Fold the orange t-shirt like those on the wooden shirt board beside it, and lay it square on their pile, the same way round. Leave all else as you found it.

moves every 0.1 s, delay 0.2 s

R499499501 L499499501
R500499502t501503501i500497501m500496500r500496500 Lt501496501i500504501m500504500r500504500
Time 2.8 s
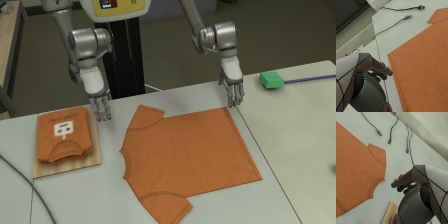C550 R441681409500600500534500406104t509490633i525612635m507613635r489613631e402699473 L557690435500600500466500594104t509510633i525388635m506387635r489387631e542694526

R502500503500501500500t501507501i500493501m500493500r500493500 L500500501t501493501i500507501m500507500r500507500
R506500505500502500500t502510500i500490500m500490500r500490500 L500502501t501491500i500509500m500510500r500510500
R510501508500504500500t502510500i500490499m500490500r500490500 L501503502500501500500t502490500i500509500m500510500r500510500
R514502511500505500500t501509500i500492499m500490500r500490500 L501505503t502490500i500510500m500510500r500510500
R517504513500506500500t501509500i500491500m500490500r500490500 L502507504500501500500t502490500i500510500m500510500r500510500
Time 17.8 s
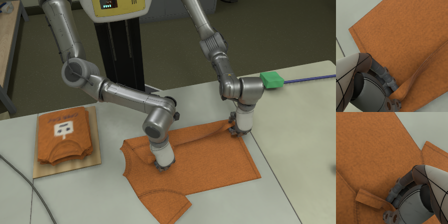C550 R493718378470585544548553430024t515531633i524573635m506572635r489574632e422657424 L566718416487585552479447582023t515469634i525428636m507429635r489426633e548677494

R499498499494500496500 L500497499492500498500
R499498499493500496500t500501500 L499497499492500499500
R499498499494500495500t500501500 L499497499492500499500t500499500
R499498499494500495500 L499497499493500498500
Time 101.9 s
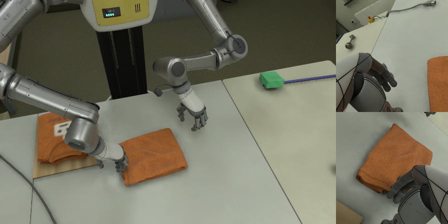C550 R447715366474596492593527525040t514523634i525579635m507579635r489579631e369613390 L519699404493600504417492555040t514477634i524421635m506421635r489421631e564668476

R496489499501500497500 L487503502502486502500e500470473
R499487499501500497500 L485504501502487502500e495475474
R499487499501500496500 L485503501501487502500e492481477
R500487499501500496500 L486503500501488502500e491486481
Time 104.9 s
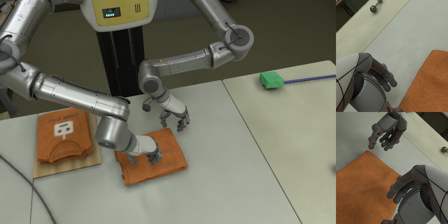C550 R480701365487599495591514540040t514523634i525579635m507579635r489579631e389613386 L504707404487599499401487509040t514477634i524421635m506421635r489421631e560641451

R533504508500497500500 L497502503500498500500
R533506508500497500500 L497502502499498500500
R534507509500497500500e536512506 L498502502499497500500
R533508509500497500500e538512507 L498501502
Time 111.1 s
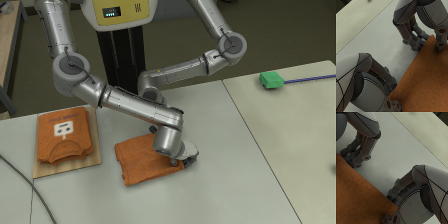C550 R512721374482598493584519550018t515531634i525566636m507565635r489562632e429631395 L500721404482598494402482507014t516466635i525434636m506437636r489437631e557650453

Rt501506500i499493499m500494499r500494499 Li499507499m500507499r500505500
Rt501506500i499493500m500494500r500495500 Li499507499m500502499r500506500
Rt500502500i499493500m500495500r500497500 Li499507499r500506500
Ri499491498m500494499 Li499507499
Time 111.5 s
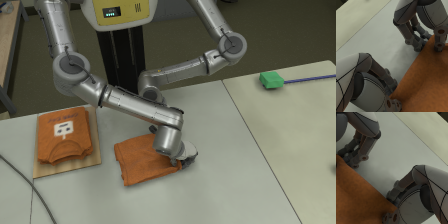C550 R511721373481598493584520550010t516533635i526560636m507559635r489554631e429631395 L500721404481598493402481507009t516465635i526440636m507441637r489443632e557650454

Rt501508498i499493498m500497498 Li499508498r500503499
Rt502520495i498490496m499495497 Lt501488497i498507497m500505498
Rt503529490i496486494m499493496 Lt503478493i497511495m499508497
Rt504532488i496484493m499491496 Lt504469489i496515493m499510496
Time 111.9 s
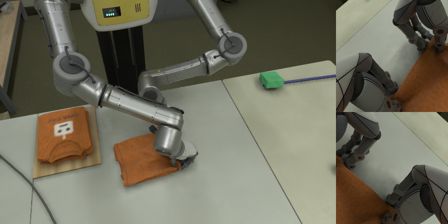C550 R511721373481598493584520550008t515531635i525556636m507556636r489552632e429631395 L500721404481598493402481507009t516466635i526443637m507440636r489447632e557650454

Rt504531488 L499501501t503471489
Rt504530488 Lt503472489m500509495
Rt504531488m499490495 Lt503472489i496516493
Rt504531488 Lt503472489
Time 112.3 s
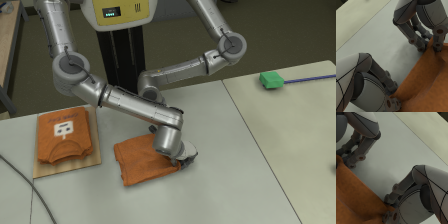C550 R511721373480598493584520550004t516534635i529552635m507557636r489553632e429631395 L499721404481598493402481507004t516463635i525444636m506442636r489447632e557650454

R499500501t504531488 L499500501t503472489m499509496
R499498501t504532488 L499499501t503472489i500517493
R499495500500500499500t504532488 L499496501t503472489i500517493
R498491500t504532488e500495497 L499492500501500499500t503472489
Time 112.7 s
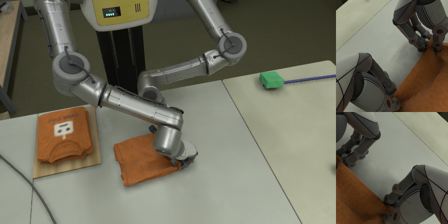C550 R511721373480598493584520550004t516534635i529552635m506557636r489553632e429630395 L499721404481598493402481507003t516463635i521443636m507443635r489447632e557650454

R497489500500500499500t504532488m500489495e497493497 L497489500t503472489m499510495
R496487500501500498500t504531488e497494496 L496488500500500498500t503472489i497517493
R496486499t504531488e496495497 L496487500t503472489
R495486499t504532488 L495487500t503472489i500518493
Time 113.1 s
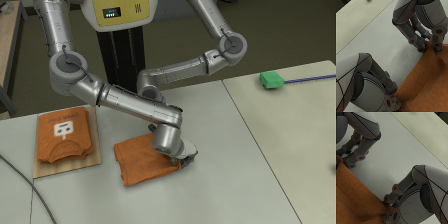C550 R510718373481598493584520550004t516535635i529553635m506557637r489553632e427628394 L499718403481598494402482507003t516462635i523443636m507443636r489447632e557649453

R494487499t504532488 L494488500501500499500t503472489
R494488499500500499500t504532488 L494488499t503472489
R493488498t504532488 L493489499t503471489i503518493
R493489499t504532488m498488494 L493490499t503471489e495494494
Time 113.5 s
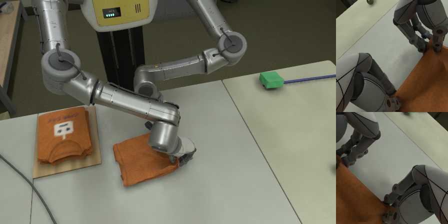C550 R509713373483598494584518550003t516535635i529553635m508557637r489553632e424625392 L497713403483598494402483507002t516462635i518443636m507444635r489448632e555647451

R494491499t504532488 L494492500t503471489
R496494500t504532488 L497494500t503471489
Rt504532488 L498497500t504470488m499511495
Rt504532488 Lt504470488i494517493
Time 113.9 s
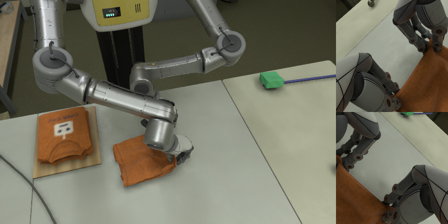C550 R506709372484598494585517550003t516535635i529553635m506557637r489553632e420622390 L495709402483598494402484506002t516462635i527445636m507443636r489448632e554645448

Rt504532488 Lt504470488
Rt504532488 Lt504470488
Rt504532488 Lt504470488i497518492
Rt504532488 Lt504470488
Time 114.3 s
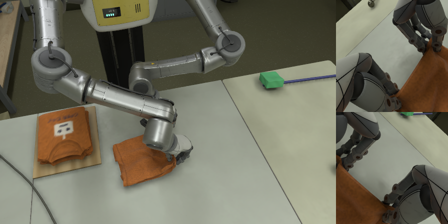C550 R506709372484598494585517550003t516535635i529553635m506557637r489553632e419622390 L495709402483598494402484506002t516463635i524445636m508443636r489448632e553645448

R499497501t504532488 L500497501t504470488
R499493501t504532487e503496501 L500493501t504470488e499493499
R500487501t504532487e504490501 L499488501t504470488e499487499
R500482501t504532487e504486502 L499483502t504470488i500519492e498482499
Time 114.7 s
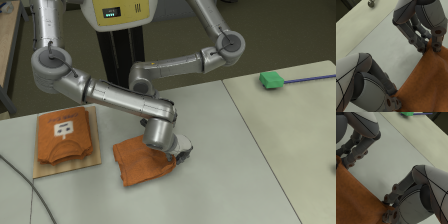C550 R506709372483598494585517550003t516535635i529553635m506557637r489553632e419622390 L495708402483598494402484506002t516462635i521444636m507444636r489448632e553645448

R499478501t504532488i492485494e503483501 L500479502t504470488e499480500
R499474501t504532488e502479501 L500474501t504470488e499477499
R500471501t504532488i493484493e502477500 L500472501t504470488e500476499
R500473501t504532487i496483492e502479501 L499474501t504470488e499477499
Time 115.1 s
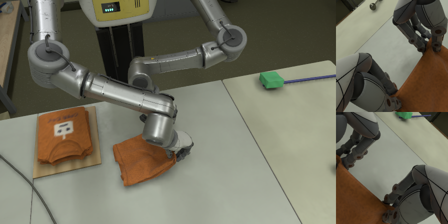C550 R506702372483598494585517550004t516536635i528554636m506557637r489553632e419615390 L495702402483598494402484506002t516462635i523444636m508444636r489448632e553638448

R499475501t504533487m500488494e503480501 L499476501t504470488e499478499
R499479501t504533487e503482501 L499478501t504470488e499479499
R499480501t504533487e503483501 L500479501t504470488e499480499
R499480501t504533487e503484502 L500480502t504470488e499481500
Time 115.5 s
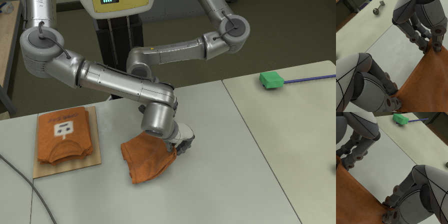C550 R506691372484598494585517550003t516534636i526552635m507557637r489552632e419605390 L495691402483598494402484506002t516462635i523444636m508444636r489448632e554629448

R499478501t504533487e503482501 L500478502t504470488e499479500
R500478501t504534487e504482502 L499479502t504470488e499479499
R500479501t504534487e504483501 L499480501t504470488e499480499
R499479501t504534487e503484501 L499480501t504470488e499481499
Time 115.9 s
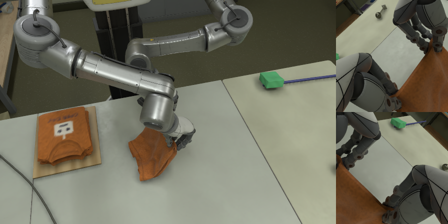C550 R506683372483598494585517550003t516534636i526552635m508556637r489552632e419596390 L495683402483598494402484506002t516462635i523444636m508444636r489448632e554620448

R499481501t504534487e503485502 L500481501t504470488e499481500
R499480501t504534487e504483502 L500480501t504470488e499479500
R500477501t504534487e504480501 L499477501t504470488e499478499
R500478501t504534487e503482501 L499478502t504470488e499480499
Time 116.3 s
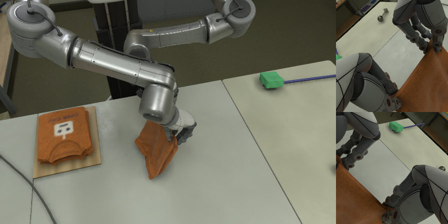C550 R506675372483598494585517550003t516534636i526552635m508556637r489552632e419588390 L495675402483598494402484506002t516462635i523444636m508444636r489448632e554612448

R499481501t504534487e503485502 L499481502t504470488e499482500
R499480501t504534487e503484502 L500480501t504470488e499480500
R500477501t504534487e503481501 L500478501t504470488e499478499
R500478501t504534487e504483501 L500479501t504470488e499479499
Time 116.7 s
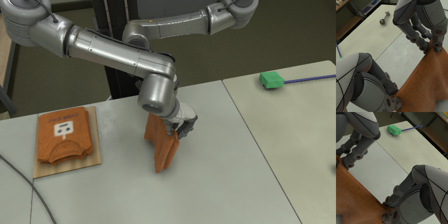C550 R506667372483598494585517550003t516534636i526552635m508556637r489552632e419580390 L495667402483598494402484506002t516462635i523444636m508444636r489448632e554604448

R499479501t504534487e503483501 L499480502t504470488e499481500
R499479501t504534487e503483501 L499479501t504470488e499480500
R499480501t504534487e504483502 L499480502t504470488e499480500
R499483501t504534487e505485502 L500483501t504470488e498480500
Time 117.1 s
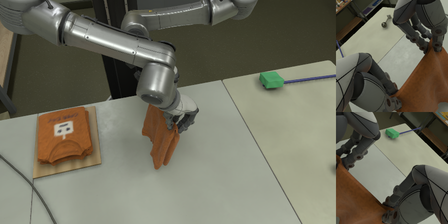C550 R506658372483598494585517550003t516534636i526552635m508556637r489552632e419572390 L495658402483598494402484506002t516462635i523444636m508444636r489448632e554596448

R499488502t504534487e505490502 L500488502t504470488e498485500
R500493502t504534487e505496502 Lt504470488
Rt504534487 Lt504470488
Rt504534487 Lt504470488
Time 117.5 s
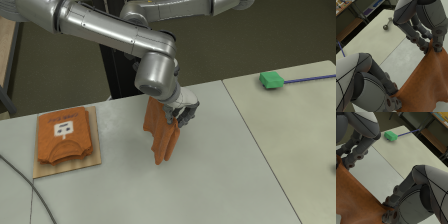C550 R506652372483598494585517550003t516534636i526552635m508556637r489552632e419564390 L495652402483598494402484506002t516462635i523444636m508444636r489448632e553588448

Rt504534487 L499498501t504470488
Rt504534487 L499498501t504470488
Rt504534487 Lt504470488
R499498501t504534487 Lt504470488
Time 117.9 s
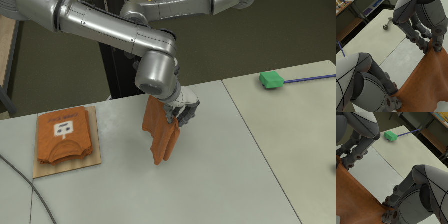C550 R506651372483598494585517550003t516534636i526552635m508556637r489552632e420564390 L495651402483598494402484506002t516462635i523444636m508444636r489448632e553588448

Rt504534487 Lt504470488
Rt504534487 Lt504470488
Rt504534487 Lt504470488
Rt504534487 Lt504470488
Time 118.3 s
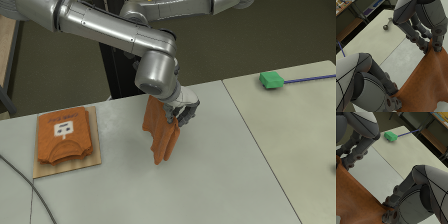C550 R506651372483598494585517550003t516534636i526552635m508556637r489552632e419564390 L495651402483598494402484506002t516462635i523444636m508444636r489448632e553588448

Rt504534487 Lt504470488
Rt504534487 Lt504470488
Rt504534487 Lt504470488
Rt504534487 Lt504470488
Rt504534487 Lt504470488
Rt504534487 Lt504470488
Rt504534487 Lt504470488
Rt504534487 L500499501500501499500t504470488
R499498500500501499500t504534487 L500498500t504470488
R498498498500503499500t504534487 L501498499500502499500t504470488
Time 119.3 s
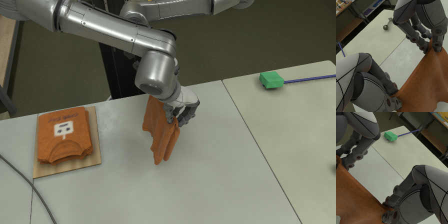C550 R506651372483598494585517550003t516534636i526552635m508556637r489552632e419564390 L495651402483598494402484506002t516462635i523444636m508444636r489448632e553588448

R498499496500504499500t504534487 L502499498500504499500t504470488
R497499495501505499500t504534487 L503499498500505499500t504470488
R497498494501506498500t504534487 L504499497501506499500t504470488
R497498493500507498500t504534487 L505499495501507499500t504470488
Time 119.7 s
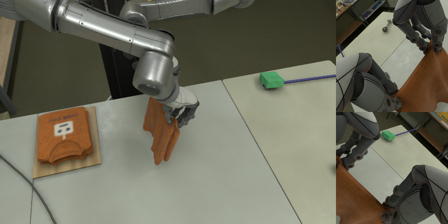C550 R506651371484599494586517548003t516534636i526552635m508557637r489552632e418564390 L495651401484599495402485508002t516462635i523444636m508444636r489448632e553587448

R497498492500508498500t504534487 L506498494500509498500t504470488
R496499491500509498500t504534487 L507498493500510497500t504470488
R495498490500510497500t504534487 L507498492500511497500t504470488
R494498489500512497500t504534487 L509498490500512497500t504470488
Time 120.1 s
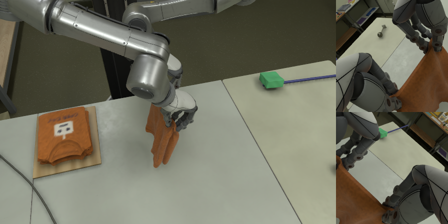C550 R505651367486599497591514539003t516534636i526552635m508557637r489552632e416564389 L498651399486599497403487519002t516462635i523444636m508444636r489448632e555584447

R494498488500513496500t504534487 L510498489500513497500t504470488
R494498487500514496500t504534487e492498498 L510498488500514497500t504470488
R494498488500514496500t504533487 L511498487499515497500t504470488e507485499
R494498488499515496500t504533487 L512498487499515496500t504470488
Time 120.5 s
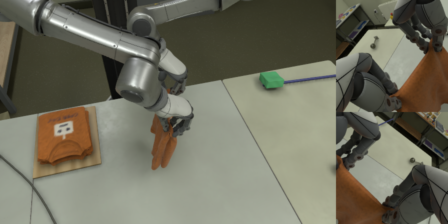C550 R503651362490599499597510523003t516535636i526552635m508557637r489552632e411564388 L502651394490600500407491535002t516462635i524444636m508444636r489448632e557580447

R494498488499515496500t504533487m497488494 L512498486499515496500t504470488
R494498488499515496500t504534487 L510498486499515497500t504470488
R494498489499515496500t504533487 L511498485498515497500t504470488
R494499490498515496500t504533487 L512498485498516496500t504470488
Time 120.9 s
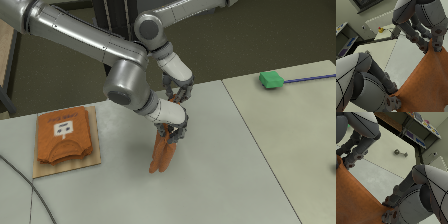C550 R502651357495600501600505505003t516535636i526552635m508557637r489552632e407561387 L506651389495600501414495551002t516462635i524444636m508444636r489448632e560575447

R495498490498515497500t504534487 L511499485498516496500t504470488
R495498491498515497500t504534487 L511498484498515497500t504470488e506489501
R495499492498515496500t504533487 L511498484498515497500t504471488
R494499493498515496500t504533487 L511497483498515497500t503471488
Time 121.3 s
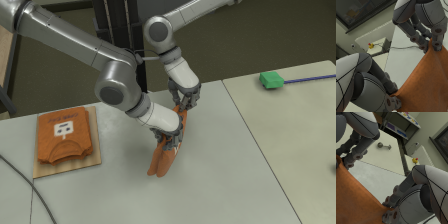C550 R500650351500600500598500481003t516535636i526552635m506556637r489552632e403559387 L511650382501600500429501571002t516462635i524444636m508444636r489448632e563571448

R495499493498515496500t504533487 L510498483497515497500t503471488
R496499493498514496500t504533487 L510498484497514498500t503471488
R496499494498513497500t504533487 L509499485497513498500t503471488
R497498495497512498500t504533487e495518505 L509498486498512498500t503471488
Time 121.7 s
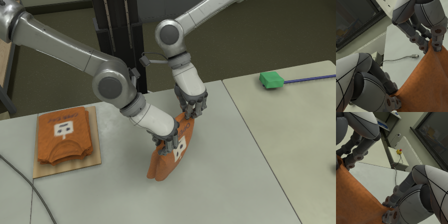C550 R498650347505600497592495461003t516535636i526552635m506556637r489552632e396567388 L516650374506600497446506584002t516462635i524444636m508444636r489448632e565567448

R498499495497511498500t504533487 L508498487498511498500t503471488
R498499496498509498500t504533487 L506498489498510499500t503471488e502494500
R498499497498508498500t504533487 L505498491498509499500t503471488e502497501
R498499498498507498500t504533487 L504498492498508499500t503471488e501500501
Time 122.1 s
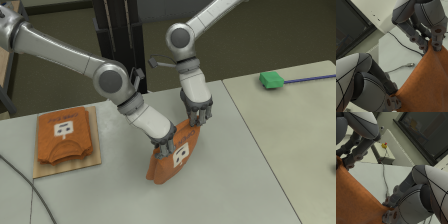C550 R497650344507599493583490446003t516535636i526552635m506556637r489552631e392575390 L520650368508599494461509592002t516462635i524444636m508444636r489448632e567566450

R498499499499506499500t504533487 L504499493498506499500t503471488e501500501
R499499499499505499500t504533487 L503499495498505500500t503471488
Rt504533487 L502499497499504500500t503471488
R499499500499502500500t504533487 L502498498t503471488
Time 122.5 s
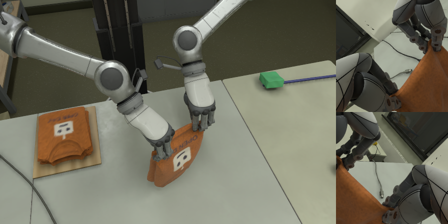C550 R497650343509599490577487437003t516535636i526552635m506556637r489552631e391579391 L521650364509599490471512595002t516462635i524444636m508444636r489448632e568564450

Rt504533487 Lt503471488
Rt504533487 L501499500t503471488
Rt504533487 L500499501t503471488
Rt504533487 Lt503471488
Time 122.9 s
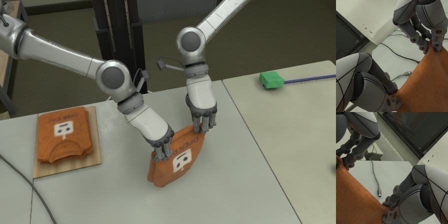C550 R497650342509599489575486435003t516535636i526552635m506556637r489552631e391581392 L522650362508599490475512596002t516462635i524444636m508444636r489448632e568564450

Rt504533487 Lt503471488
Rt504533487 Lt503471488
Rt504533487 Lt503471488
Rt504533487 Lt503471488
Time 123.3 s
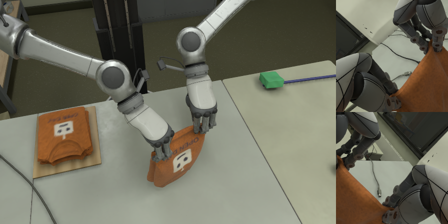C550 R497650342509599489575486435003t516535636i526552635m506556637r489552631e391581392 L522650362508599489475512596002t516462635i524444636m508444636r489448632e568564450

Rt504533487 Lt503471488
Rt504533487 Lt503471488
Rt504533487 Lt503471488
Rt504533487 Lt503471488
Rt504533487 Lt503471488 B500499499
Rt504533487 Lt503471488 B496494491
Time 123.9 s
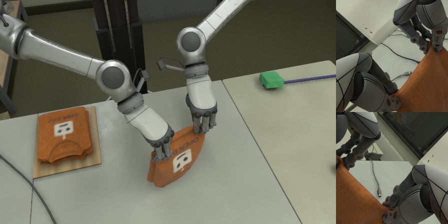C550 R497650342509599489575486435003t516535636i526552635m506556637r489552631e391581392 L522650362508599489475512596002t516462635i524444636m508444636r489448632e568564450

Rt504533487 Lt503471488 B490484476
R496498502t504533487 Lt503471488 B483472458
Rt504533487 Lt503471488 B477463444
Rt504533487 Lt503471488 B472457435
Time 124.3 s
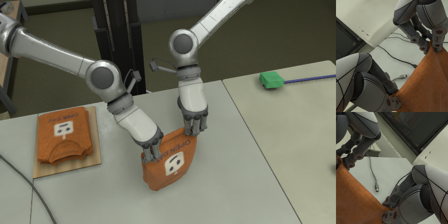C550 R486650341507599489572487432003t516535636i526552635m506556637r489552631e384581394 L512650360507599489479512597002t516462635i524444636m508443636r489448632e563564447

Rt504533487 Lt503471488 B471455431
Rt504533487 Lt503471488 B472456433
Rt504533487 Lt503471488 B475461440
Rt504533487 Lt503471488 B480469453
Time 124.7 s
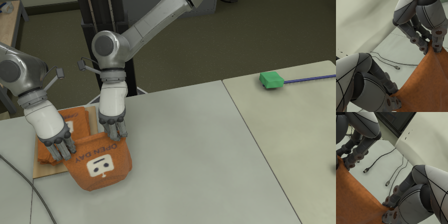C550 R428650342506599487558486420003t516535636i526552635m506556637r489552631e343581411 L457649355506599488498512599002t516462635i524444636m508443636r489448632e529564432

Rt504533487 Lt503471488 B487480468
Rt504533487 Lt503471488
Rt504533487 Lt503471488
Rt504533487 Lt503471488
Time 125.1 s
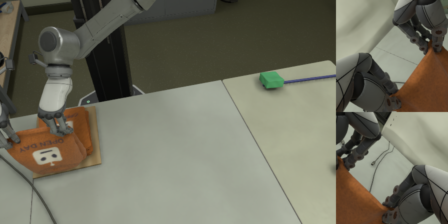C550 R394649349505599486548486413003t516535636i526552635m506556637r489552631e314581430 L425649359505599487509513599002t516462635i524444636m508443636r489448631e500564425

Rt504533487 Lt503471488
Rt504533487 L497497503499501500500t503471488
Rt504533487 Lt503471488
Rt504533487 Lt503471488
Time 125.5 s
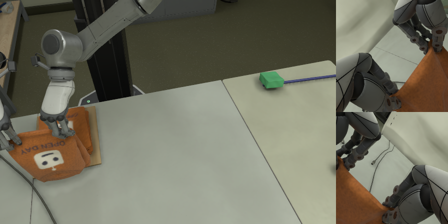C550 R396650347504599487548487413003t516535636i526552635m506556637r489552631e313581430 L427650357504599487509512599002t516462635i524444636m508443636r489448631e499564425

R500499501t504533487 Lt503471488
Rt504533487 Lt503471488
Rt504533487 Lt503471488
Rt504533487 Lt503471488
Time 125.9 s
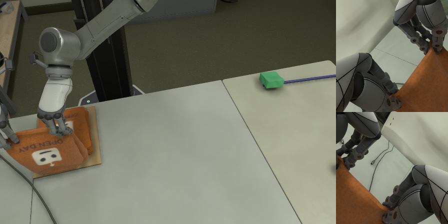C550 R395650348504599487548486413003t516535636i526552635m506556637r489552631e313581431 L426650358504599486510513599002t516462635i524444636m508443636r489448631e500564425

Rt504533487 Lt503471488
Rt504533487 Lt503471488
Rt504533487 Lt503471488
Rt504533487 L500499501t503471488
